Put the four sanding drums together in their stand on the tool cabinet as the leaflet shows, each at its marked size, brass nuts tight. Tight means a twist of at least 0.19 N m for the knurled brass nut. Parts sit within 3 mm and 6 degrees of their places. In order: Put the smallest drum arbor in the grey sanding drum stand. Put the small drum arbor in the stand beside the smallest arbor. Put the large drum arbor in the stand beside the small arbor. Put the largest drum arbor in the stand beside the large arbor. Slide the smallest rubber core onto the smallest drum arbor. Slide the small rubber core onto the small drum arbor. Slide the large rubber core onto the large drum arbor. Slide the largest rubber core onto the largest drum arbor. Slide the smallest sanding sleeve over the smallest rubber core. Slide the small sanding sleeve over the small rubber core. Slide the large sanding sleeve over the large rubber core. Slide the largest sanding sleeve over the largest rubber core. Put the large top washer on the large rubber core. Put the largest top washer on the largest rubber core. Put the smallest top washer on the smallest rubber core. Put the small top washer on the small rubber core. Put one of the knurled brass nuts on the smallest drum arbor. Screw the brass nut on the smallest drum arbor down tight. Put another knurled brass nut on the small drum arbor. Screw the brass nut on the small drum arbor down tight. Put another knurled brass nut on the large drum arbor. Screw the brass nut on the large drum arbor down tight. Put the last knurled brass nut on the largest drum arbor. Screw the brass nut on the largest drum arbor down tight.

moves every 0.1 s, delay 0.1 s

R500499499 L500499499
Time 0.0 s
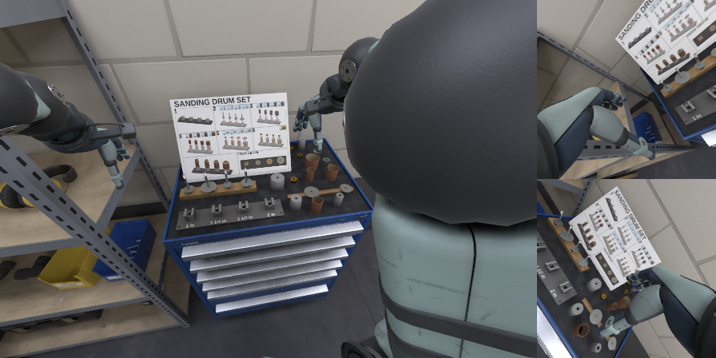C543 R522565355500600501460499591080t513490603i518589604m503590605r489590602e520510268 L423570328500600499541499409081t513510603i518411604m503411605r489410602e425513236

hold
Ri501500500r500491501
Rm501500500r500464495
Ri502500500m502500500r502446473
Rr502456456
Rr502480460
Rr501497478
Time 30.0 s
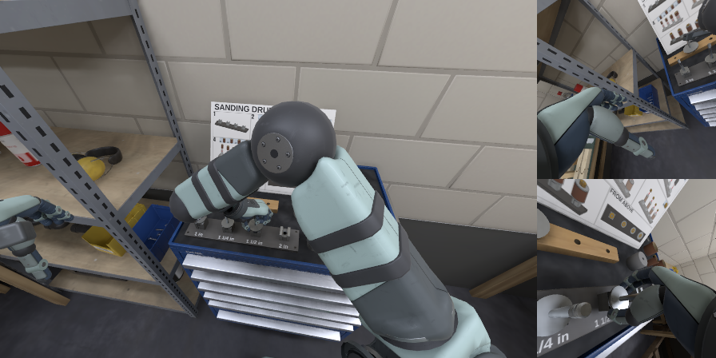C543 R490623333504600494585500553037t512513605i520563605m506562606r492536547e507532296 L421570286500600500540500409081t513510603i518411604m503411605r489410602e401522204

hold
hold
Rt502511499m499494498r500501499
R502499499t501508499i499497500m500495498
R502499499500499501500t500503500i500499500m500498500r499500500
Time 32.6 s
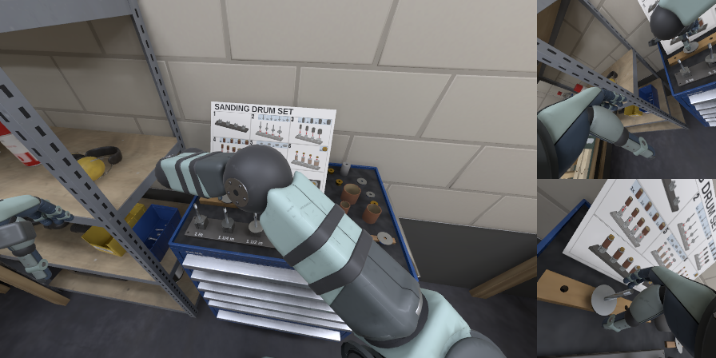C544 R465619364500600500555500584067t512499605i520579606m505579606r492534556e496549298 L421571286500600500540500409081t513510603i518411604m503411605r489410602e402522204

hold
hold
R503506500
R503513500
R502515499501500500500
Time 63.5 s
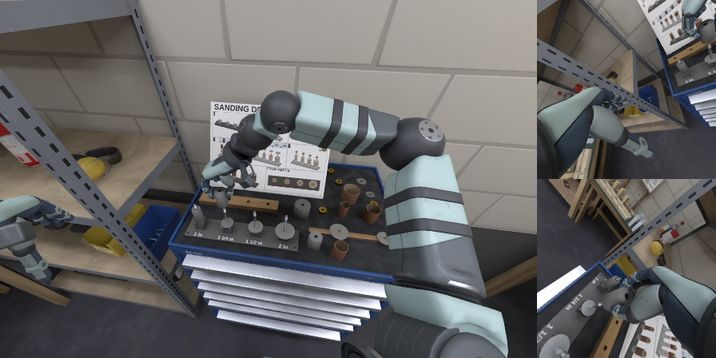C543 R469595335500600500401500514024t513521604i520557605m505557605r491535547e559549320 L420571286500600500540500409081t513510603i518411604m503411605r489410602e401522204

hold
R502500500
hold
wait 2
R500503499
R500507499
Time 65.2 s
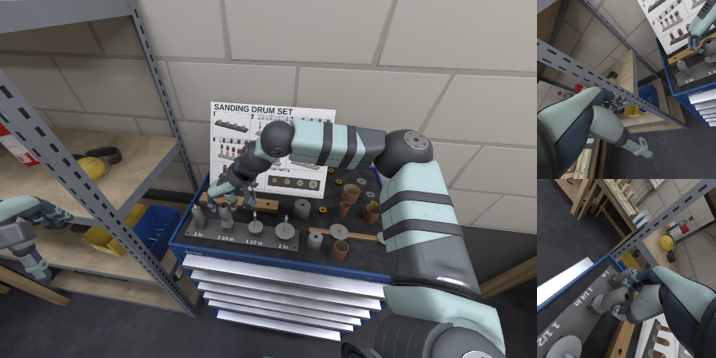C543 R469611335501600500401501514025t513520604i520557605m505557605r491535547e560556323 L420571286500600500540500409081t513510603i518411604m503411605r489410602e401522204

R501508498e500510503
Re500507502
hold
Rt502514497i498491498r500501500
Rt501511498i498493498m500495498
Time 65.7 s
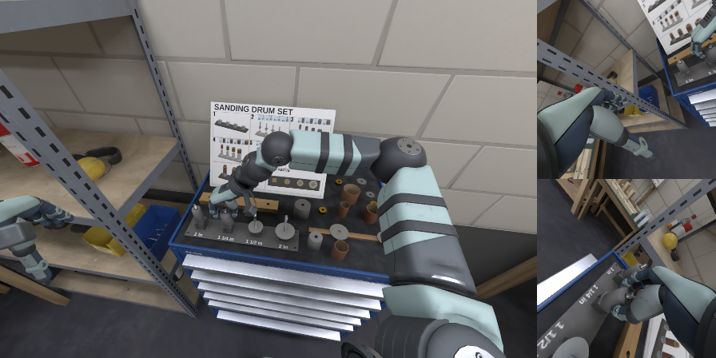C544 R469616335501600500401501514025t513520604i520557605m505557605r491535547e560560324 L420571286500600500540500409081t513510603i518411604m503411605r489410602e401523204

Rt500504499i499498499m500498499r500500499
R501498499t500500499i501500500m500501500r500499500
Rt500499500i501501500
Rm500501500
Rt500499500i500501500m500501500
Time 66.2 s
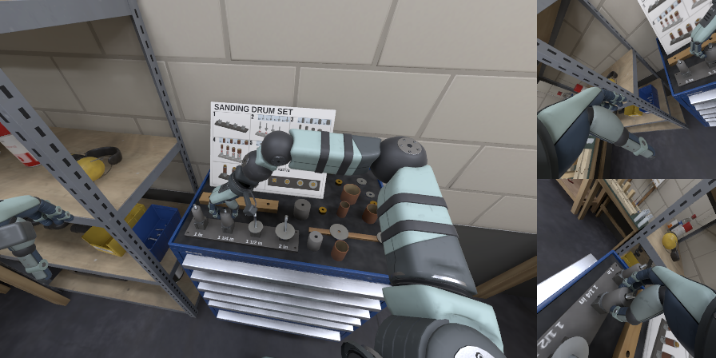C544 R469616335501600500401501514028t512518604i521559605m505559605r491535547e560560324 L420571286500600500540500409081t513510603i518411604m503411605r489410602e401522204

R501498499t500498500i500503500m500503500
R501490499t500494500i500507500m500507500r500500503
R502481499t500491500i499510500m500509500r500499504
R507473499i499509500m500508500r500499505
R515468498m500505500r500499505
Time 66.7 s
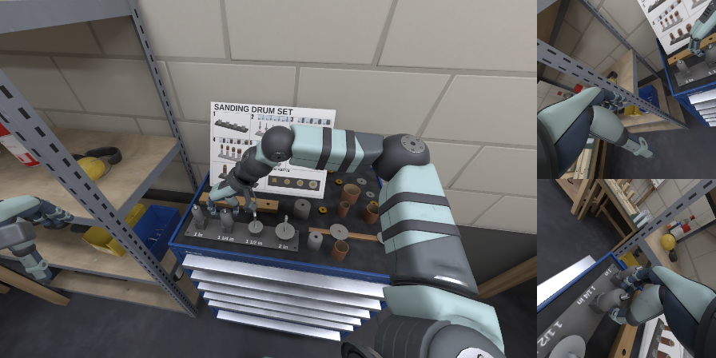C544 R469612335501600500401501514040t512513604i521565605m505566605r491535549e560557323 L420571286500600500540500409081t513510603i518411604m503411605r489410602e401523204

R530471495i500502500r500500504
R544477493
R551484492r500500502
R553489491500500500500
R553494490
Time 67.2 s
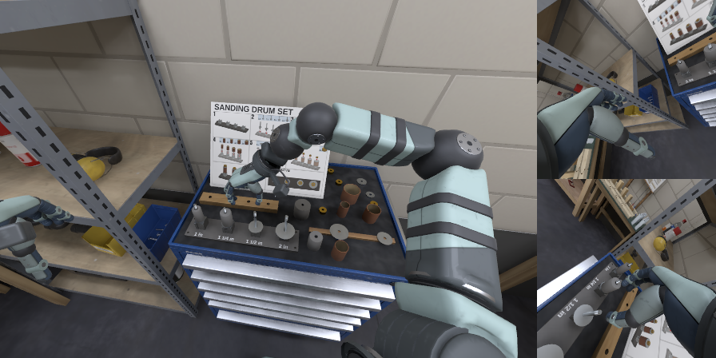C543 R487598333500600501401500514049t512508604i520571605m505570605r491534555e577553317 L420571286500600500540500409081t513510603i518411604m503411605r489410602e401523204

R553499490e541518478
R552505490
R552510489
R549517489
R544524489
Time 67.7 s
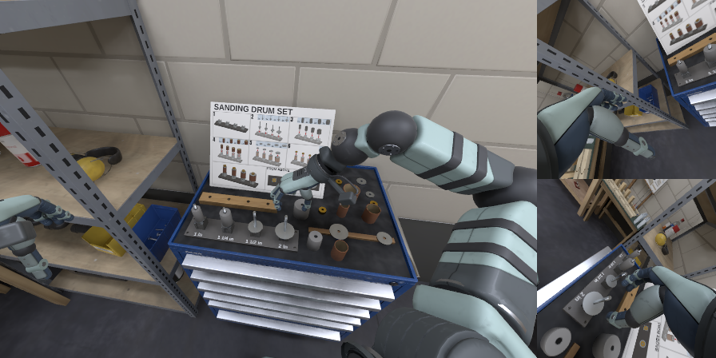C543 R519600328500600501401500514050t512508604i520571605m505570605r491534556e604565299 L420571286500600500540500409081t513510603i518411604m503411605r489410602e401523204

R532529491
R521531493
R510528496
R503522498
R500512498
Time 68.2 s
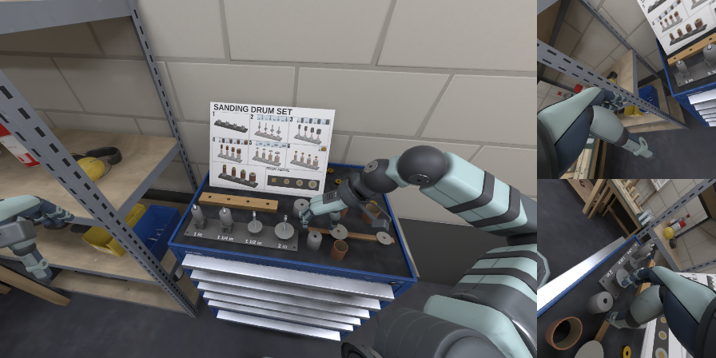C543 R532616325500600500401500513050t512508604i520571605m505570605r491534556e611575290 L420570287500600500540500409081t513510603i518411604m503411605r489410602e400523205

hold
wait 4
R499499499
hold
R499499498
hold
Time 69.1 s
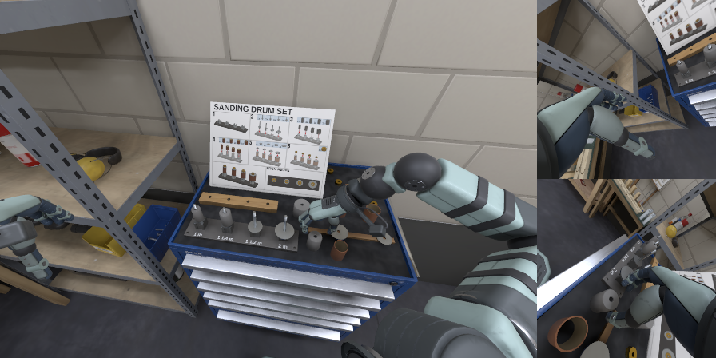C543 R532618325500600500401500514050t512508604i520571605m505570605r491534556e612575290 L420571287500600500540500409081t513510603i518411604m503411605r489410602e401522204

hold
R499507499
R498514498
R499517498
R500518498
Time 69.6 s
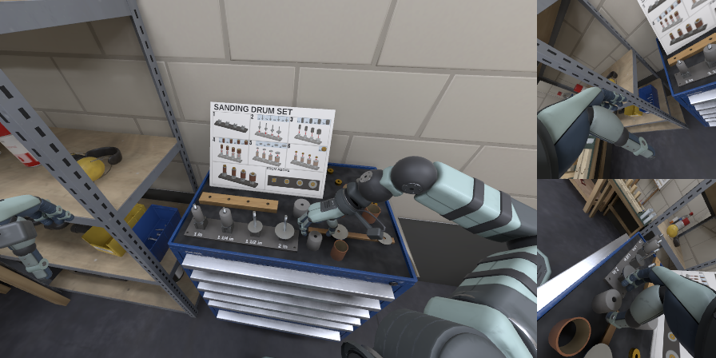C543 R531622325500600500401500514050t512508604i520571605m505570605r491534556e612576290 L420571287500600500540500409081t513510603i518411604m503411605r489410602e401523204

R500515499
R500510499
R500505499
hold
hold
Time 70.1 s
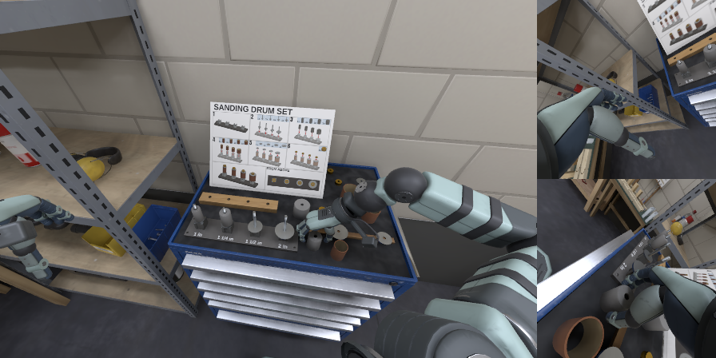C543 R531628325500600500401500514050t512508604i520571605m505570605r491534556e612577289 L420571287500600500540500409081t513510603i518411604m503411605r489410602e401522204

hold
Rt500504500i500497500m500497500
Rt500506500i500495500m500495500
Rm500495500
Rt500505500i500495500m500495500
Rt500504500i500495500m500495500
Rt500504500i500495500m500495500
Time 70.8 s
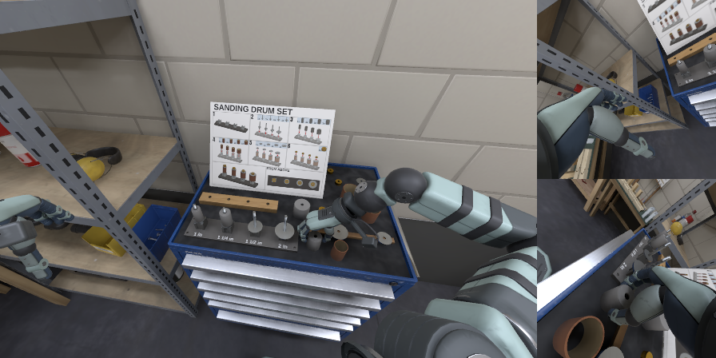C543 R531628325500600500401500514037t512514604i520565605m505564605r491534556e612577289 L420571287500600500540500409081t513510603i518411604m503411605r489410602e401522204

Ri500494500m500495500
Rt501500500i500499500m500499500
Rt501506499i500497499m500498499r500500499
R500499498t501512498i499495499m500496498r500500497
Rt501515497i499493499m500494498
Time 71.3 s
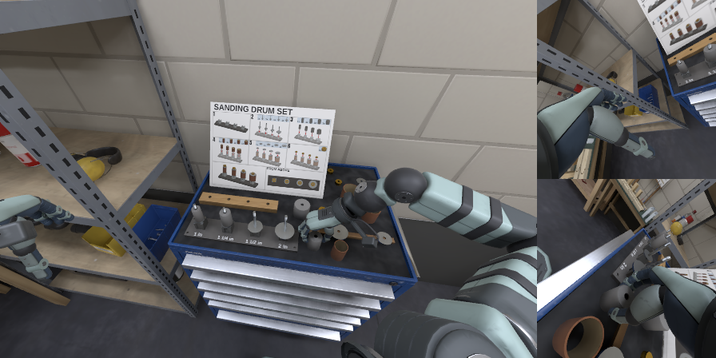C543 R531628325500600500401500514033t513515604i520561605m505561605r491534555e612577289 L420571287500600500540500409081t513510603i518411604m503411605r489410602e401522204

hold
R499495499t501514497i499492498m500493498r500500498
R499488499500499500500r500500498
R499479499500497500500r500500498
R497472500500495500500r500500498
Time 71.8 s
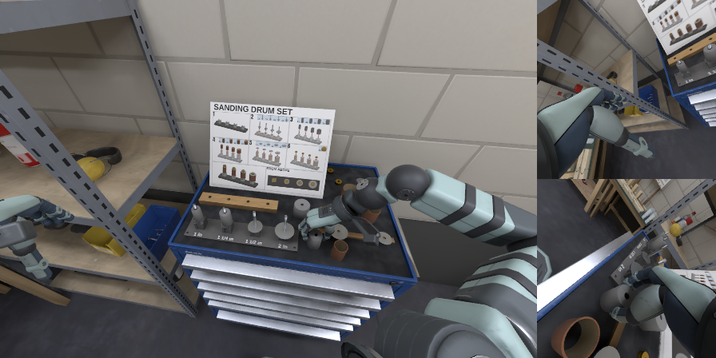C543 R531624325500600500401500512031t513517604i520561605m505560605r491534551e612576289 L420570287500600500540500409081t513510603i518411604m503411605r489410602e401522204

R493465500500494500500
R488460500500492500500r500501498
R481458501500491500500
R473460502500490500500
R466464504500489500500r500501498
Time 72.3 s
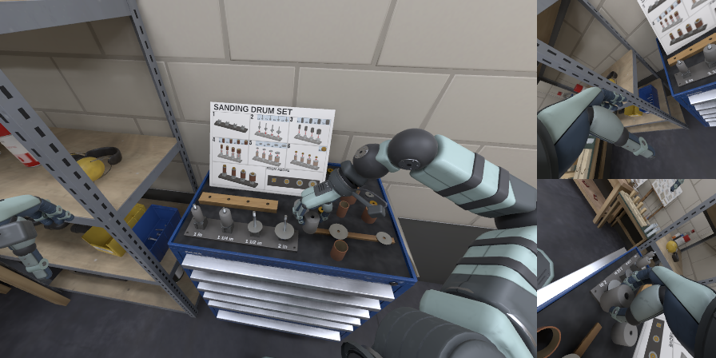C543 R524604326500600501400500498031t513517604i520561605m505560605r491535549e606568297 L420570287500600500540500409081t513510603i518411604m503411605r489410602e400522204

R461470505500489500500e466475529
R458477506500490501500
R456485507500490501500
R458492508500491500500
R463499508500493500500
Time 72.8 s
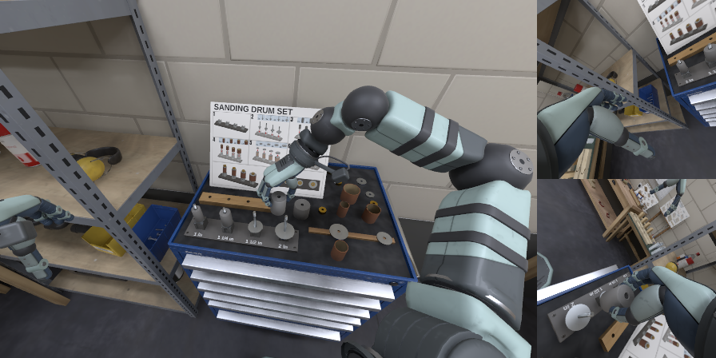C543 R500591330500600500403500477031t513517604i520561605m505560605r491536547e583553313 L420571286500600500540500409081t513510603i518411604m503411605r489410602e401522204

R471504508500495500500
R479506507500497501500
R488505504501498501500
hold
hold
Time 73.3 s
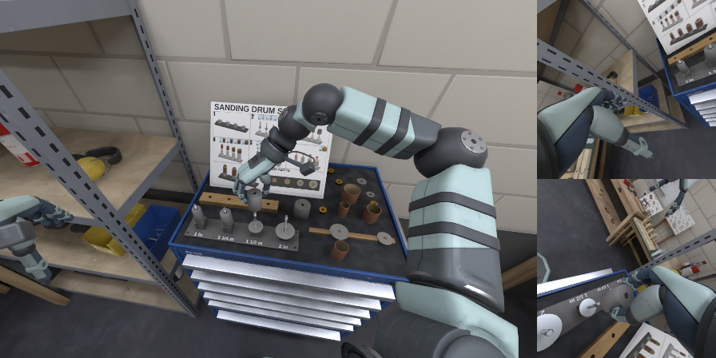C544 R490594333500600500404500471031t513517604i520561605m505560605r491536547e574551317 L420571286500600500540500409081t513510603i518411604m503411605r489410602e401522204

hold
R500499499
R499502499500500499500
R498507498499500498500
R499510498
